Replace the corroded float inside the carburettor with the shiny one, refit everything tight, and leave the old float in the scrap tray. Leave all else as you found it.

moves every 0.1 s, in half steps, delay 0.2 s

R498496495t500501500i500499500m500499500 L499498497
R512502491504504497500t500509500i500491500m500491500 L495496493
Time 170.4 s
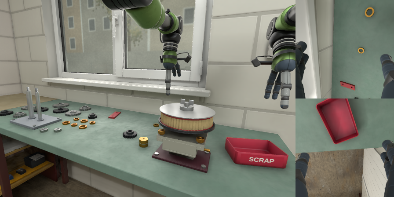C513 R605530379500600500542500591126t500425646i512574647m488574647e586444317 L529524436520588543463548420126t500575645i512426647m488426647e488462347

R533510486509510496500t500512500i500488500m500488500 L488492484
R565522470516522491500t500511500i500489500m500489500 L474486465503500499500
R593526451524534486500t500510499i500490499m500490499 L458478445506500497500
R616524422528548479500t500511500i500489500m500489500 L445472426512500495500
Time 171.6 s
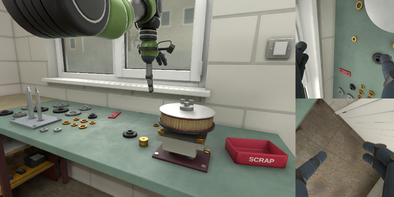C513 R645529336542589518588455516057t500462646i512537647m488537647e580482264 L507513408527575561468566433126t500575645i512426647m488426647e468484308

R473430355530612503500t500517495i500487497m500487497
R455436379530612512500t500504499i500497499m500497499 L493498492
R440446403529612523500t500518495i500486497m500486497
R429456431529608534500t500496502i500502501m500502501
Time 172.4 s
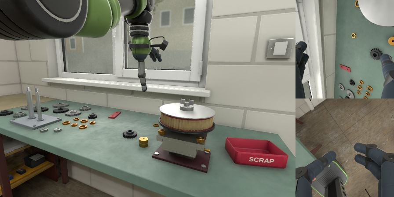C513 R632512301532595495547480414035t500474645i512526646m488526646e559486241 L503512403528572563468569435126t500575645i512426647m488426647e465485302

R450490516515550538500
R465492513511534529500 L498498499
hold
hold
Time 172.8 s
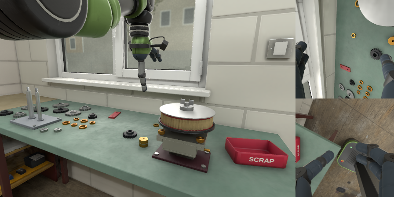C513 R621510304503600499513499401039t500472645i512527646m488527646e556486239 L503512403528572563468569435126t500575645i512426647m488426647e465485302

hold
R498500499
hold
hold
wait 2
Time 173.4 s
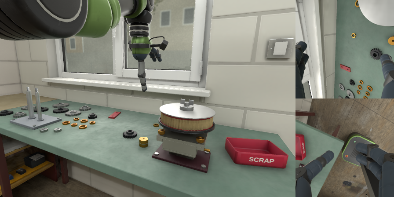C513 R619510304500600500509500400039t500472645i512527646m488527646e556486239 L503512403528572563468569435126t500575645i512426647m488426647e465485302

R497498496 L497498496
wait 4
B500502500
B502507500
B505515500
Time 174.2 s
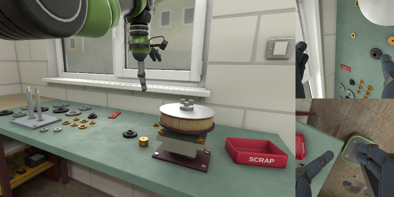C513 R619510304500600500509500400039t500472645i512527646m488527646e556486239 L503511403528572563468569435126t500575645i512426647m488426647e465485302

B507524500
B509532500
B512540500
B514546500
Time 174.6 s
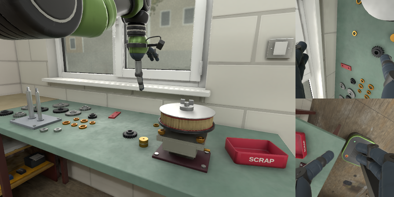C513 R616510307500600501509501400039t500472645i512527646m488527646e551486243 L499511406528572563468569435126t500575645i512426647m488426647e461485306

B515552500
B516557500
B518562500
B519565500
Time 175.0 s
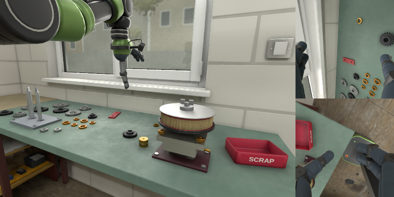C513 R600510321500600500509500400039t500472645i512527646m488527646e536486257 L483511420528572563468569435126t500575645i512426647m488426647e446485319

B520567500
B520567500
B520567500
B519566500
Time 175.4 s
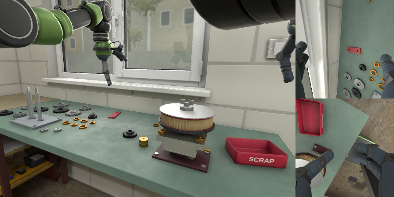C513 R575510343500600500509500400039t500472645i512527646m488527646e509486281 L459511442528572563468569435126t500575645i512426647m488426647e418485343

B518564500
B517561500
B516557500
B515551500
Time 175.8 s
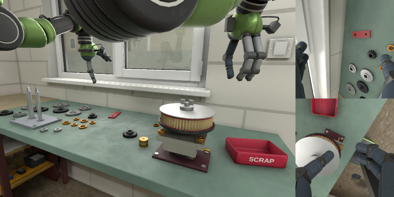C513 R556510360500600500509500400039t500472645i512527646m488527646e492486295 L439512459528572563468569435126t500575645i512426647m488426647e402485357

B513545500
B511538500
B509530500
B507522500
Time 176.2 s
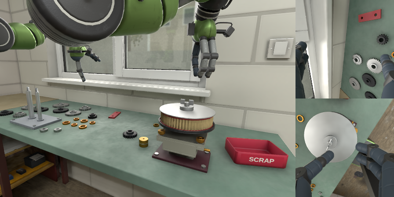C513 R536509377500600500509500400039t500472645i512527646m488527646e472486313 L419512476528572563468569435126t500575645i512426647m488426647e381485375

B504514500
hold
hold
hold
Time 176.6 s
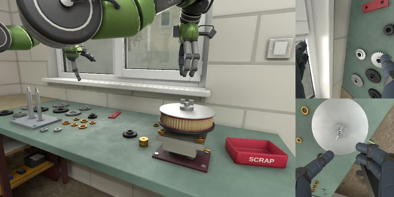C513 R529510383500600500509500400039t500472645i512527646m488527646e466486318 L413512482528572563468569435126t500575645i512426647m488426647e376485380

R506506501 B500501500
R508514507
R512532516
R517548519
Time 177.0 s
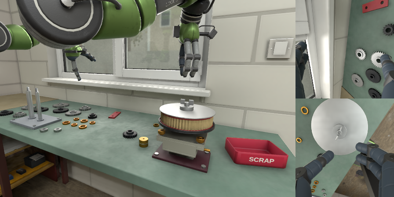C513 R531510382500600500509500400039t500472645i512527646m488527646e467486318 L414511481528572563468569435126t500575645i512426647m488426647e376485380

R519562515
R518568510
R511558504
R504542500
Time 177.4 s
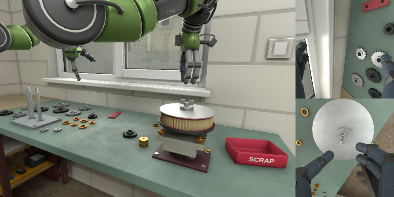C513 R533517385500600500509500400039t500472645i512527646m488527646e468486319 L413512482528572563468569435126t500575645i512426647m488426647e375485380

R500522500
hold
R498502499500500500500
hold
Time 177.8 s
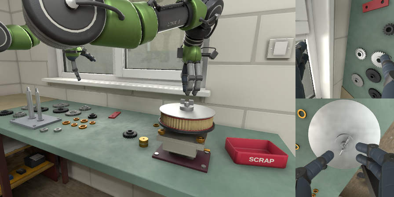C513 R534525386500600500509500400039t500472645i512527646m488528646e467486318 L413511481528572563468569435126t500575645i512426647m488426647e375485380

hold
hold
hold
hold
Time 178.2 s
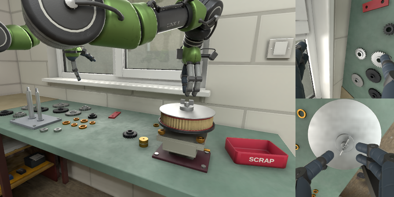C513 R534525386500600500509500400039t500472645i512527646m488528646e467486318 L413511481528572563468569435126t500575645i512426647m488426647e375485380

R499498497
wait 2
R497504496
R497514494
R493528492
R493540492
R495538493
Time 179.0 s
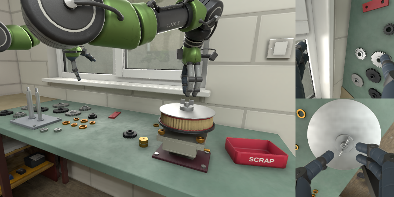C513 R534527385500600500509500400039t500472645i512528646m488528646e467486318 L413511481528572563468569435126t500575645i512426647m488426647e375485380

R495532493
R489518491
R480508487
R475500479
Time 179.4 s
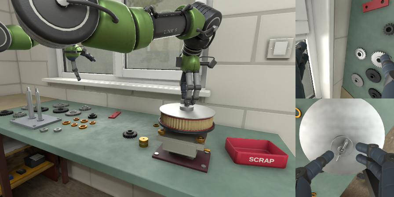C513 R533532384500600500509500400039t500472645i512527646m488527646e465486317 L413511481528572563468569435126t500575645i512426647m488426647e375485380

R476498473
R483498468
R487500461
R494500458t500508499
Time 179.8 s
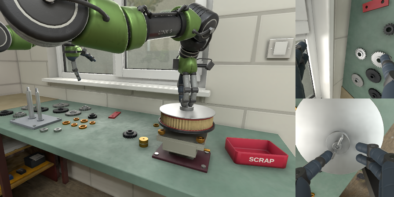C513 R531533382500600500509500400043t500468646i512528646m488528646e462485315 L413511481528572563468569435126t500575645i512426647m488426647e375485380

R502500460t500509499
R506500473t500508499
Rt500507499
R505500496
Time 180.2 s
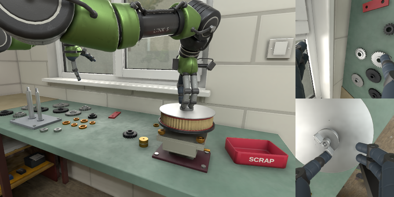C513 R530533376500600500509500400042t500469646i512528646m488528646e458485313 L413511481528572563468569435126t500575645i512426647m488426647e375485380

Rt500504499
hold
hold
Rt500501500
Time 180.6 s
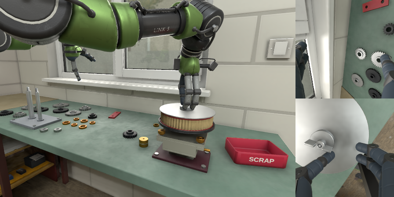C513 R531533375500600500509500400036t500474645i512528646m488528646e458485314 L413512481528572563468569435126t500575645i512426647m488426647e375485380

R508498493
R527498488t500499500
R547498489
R556498506
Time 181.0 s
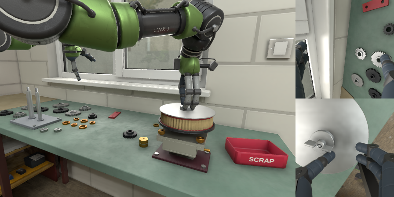C513 R531533375500600500509500400037t500474645i512528646m488528646e458485314 L413511481528572563468569435126t500575645i512426647m488426647e375485380

R553498529
R532500550t500499500
R502500558t500497501
R471500553t500495501
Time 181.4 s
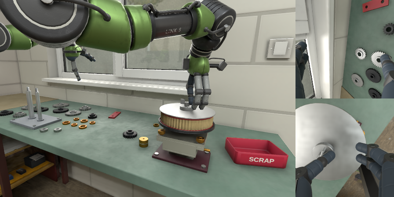C513 R539533376500600500510500400035t500475645i512528646m488528646e466486318 L413511481528572563468569435126t500575645i512426647m488426647e376485380

R447498530
R438498500t500495501
R443498471t500495501
R463498447
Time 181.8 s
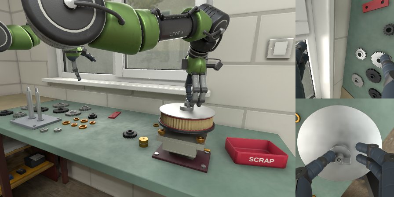C513 R536533384500600500509500400038t500473645i512528646m488528646e465486317 L414511481528572563468569435126t500575645i512426647m488426647e376485380

R491498438
R522498444t500502500
R546500462t500505500
R559500492t500507499
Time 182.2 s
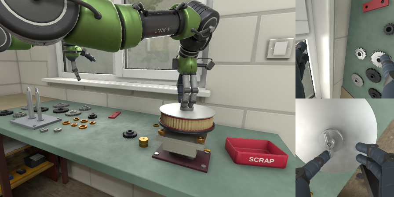C513 R530533377500600500509500400045t500465646i512528646m488528646e459485314 L413511481528572563468569435126t500575645i512426647m488426647e375485380

R562498520t500507499
R545500547t500505499
R515500559
R481500556t500498500
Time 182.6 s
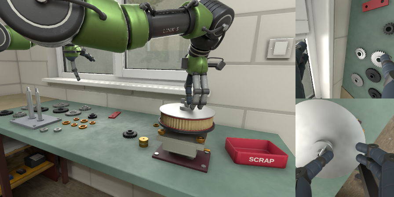C513 R538533376500600500510500400036t500474645i512528646m488528646e466486318 L413511481528572563468569435126t500575645i512426647m488426647e376485380

R454498538t500496501
R438496509t500494501
R440496481t500494501
R454498454t500495501
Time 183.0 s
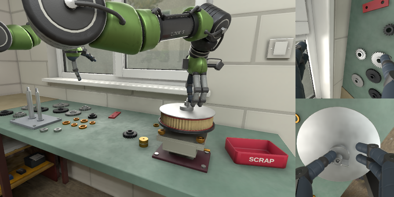C513 R537533383500600500509500400034t500476645i512528646m488528646e467486318 L414511481528572563468569435126t500575645i512426647m488426647e376485380

R483498440t500498500
R515500440t500501500
R543500455
R559500485t500505499
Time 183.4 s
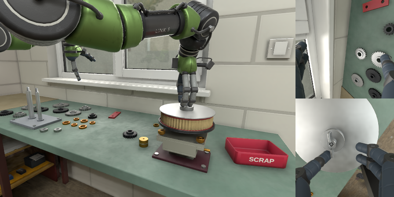C513 R530533378500600500509500400044t500466646i512528646m488528646e459485314 L413511481528572563468569435126t500575645i512426647m488426647e375485380

R559500512t500506499
R550500541t500505499
R525500555
R490500559
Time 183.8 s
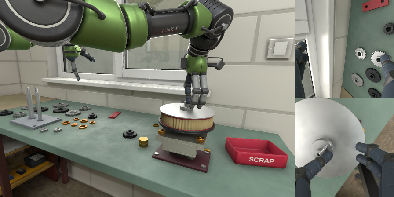C513 R538533375500600500510500400037t500473645i512528646m488528646e465486318 L413511481528572563468569435126t500575645i512426647m488426647e376485380

R461498545t500496501
R439496519
R438496488t500495502
R449498460t500495501
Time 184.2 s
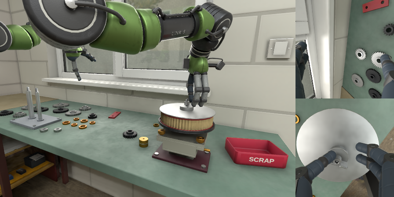C513 R537533384500600500509500400035t500475645i512528646m488528646e466486318 L414511481528572563468569435126t500575645i512426647m488426647e376485380

R475498443
R507500438
R534498450t500503500
R555500475
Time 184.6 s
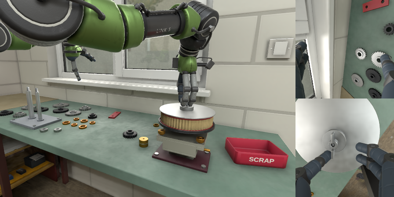C513 R530532378500600500509500400044t500467646i512528646m488528646e459485314 L413511481528572563468569435126t500575645i512426647m488426647e375485380

R560500503t500506499
R557500534t500505499
R533500552
R499500559
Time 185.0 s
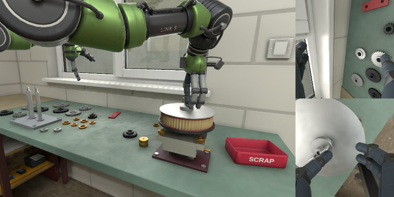C513 R536532374499600500510501401040t500471646i512528646m488528646e462486317 L412511481528572563468569435126t500575645i512426647m488426647e375485380

R469498552
R446498527t500496501
R437496497t500495501
R445496467t500495501
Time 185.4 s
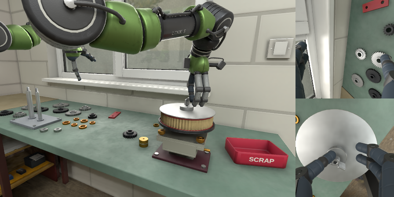C513 R538533383500600500509500400035t500475645i512528646m488528646e467486318 L414511481528572563468569435126t500575645i512426647m488426647e376485380

R465498447
R498498437
R527500447
R552500467t500504500
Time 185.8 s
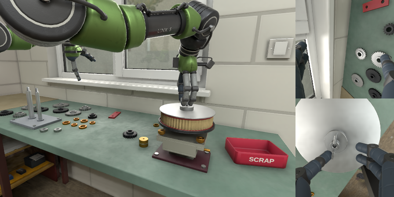C513 R530532379500600500509500400043t500467646i512528646m488528646e459485314 L413511481528572563468569435126t500575645i512426647m488426647e375485380

R559500496t500506499
R559498526t500506499
R540500547
R508500559
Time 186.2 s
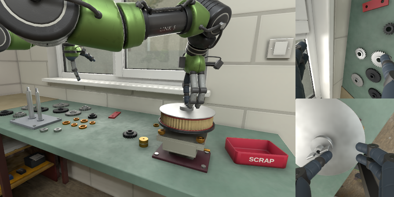C513 R536532374500600500510500401039t500472645i512528646m488528646e464486317 L413511481528572563468569435126t500575645i512426647m488426647e375485380

R479500555t500497501
R450498536t500496501
R437498506t500495501
R441498474t500495501
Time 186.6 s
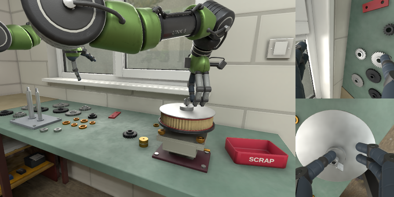C513 R538532383500600500509500400035t500475645i512528646m488528646e467486318 L414511481528572563468569435126t500575645i512426647m488426647e376485380

R460498469
R492500498t500499500
R516504529t500501500
R531510540
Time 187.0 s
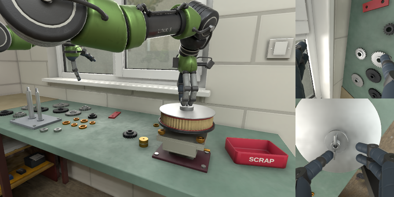C513 R530532381500600500509500400040t500471646i512528646m488528646e461485314 L413511481528572563468569435126t500575645i512426647m488426647e375485380

R528512532
R517508514
hold
hold
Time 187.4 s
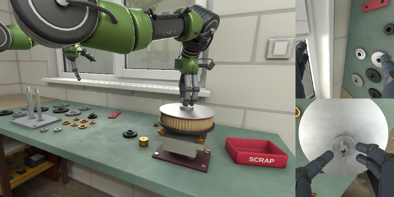C513 R534534386500600500509500400039t500471646i512528646m488528646e467486318 L413512482528572563468569435126t500575645i512426647m488426647e376485380

hold
hold
R499498502500496500500t500503500i500499501m500499501
R499498502500492500500t500506500i500496501m500496501
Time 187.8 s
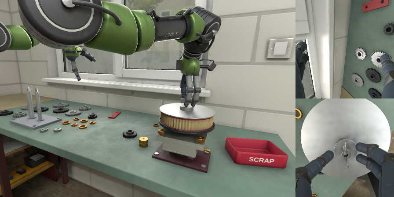C513 R534534386500600500509500400039t500471646i512528646m488528646e467486318 L413511481528572563468569435126t500575645i512426647m488426647e375485380

hold
R498500499t500506500i500495500m500495500
Rt500506500i500494500m500494500
Rt500506500i500494500m500494500
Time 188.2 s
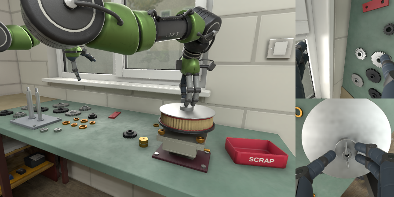C513 R534534387500600500513500401031t500477646i512525647m488525647e467486318 L413511481528572563468569435126t500575645i512426647m488426647e375485380

R499500497t500506500i500494500m500494500
Rt500506500i500494500m500494500
Rt500506500i500494500m500494500
Rt500506500i500494500m500494500
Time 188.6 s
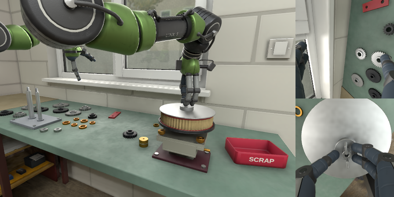C513 R534534387500600500513500401019t500483646i512519647m488519647e467486318 L413511481528572563468569435126t500575645i512426647m488426647e375485380

Rt500506500i500494500m500494500
Rt500500499i500494499m500499499
Rt500504498i500497498m500496498
Rt500509496i500494497m500492497
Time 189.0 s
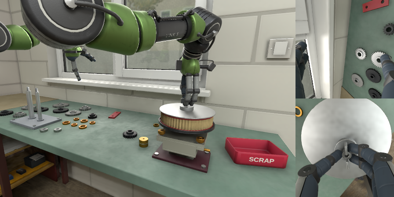C513 R534534387500600500513500401009t500488646i512513647m488514648e467486318 L413511481528572563468569435126t500575645i512426647m488426647e375485380

Rt500514494i500493496m500490496
R498498499500494500500t500511495i500494497m500492497
R496498498500466500500t500510496i500494498
R496496498500434500500
